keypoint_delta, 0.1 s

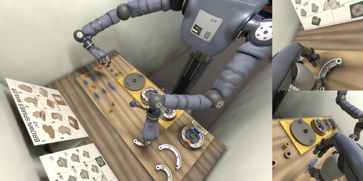R -189 656 645, 15 97 -19, 91 -21 -36, 31, tips 15 24 124, 24 70 125, 7 70 126, -10 41 66, -21 39 59. L 71 705 180, -1 100 0, 17 0 98, 32, tips 14 -23 124, 23 -70 125, 6 -70 125, -10 -40 66, -21 -40 59. Base. Camera 800, 3 83 55, 100 -3 0

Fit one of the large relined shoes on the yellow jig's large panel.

R500500500t500499500i500499500m500501500r500500500l501500499 L500506483489500505510500494t500500500i500500500m501500500r500500500l500500499 B500500500
